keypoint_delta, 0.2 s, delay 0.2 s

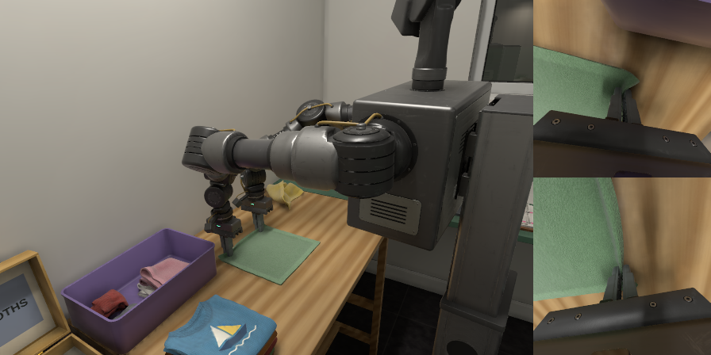R -54 647 1123, 6 100 -4, -83 7 55, 5. L -153 647 976, 6 100 -4, -83 7 55, 4. Base. Camera 662, -2 37 93, 100 4 0

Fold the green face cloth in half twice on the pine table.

R509489494499501501492500506 L508489494491500506499501501
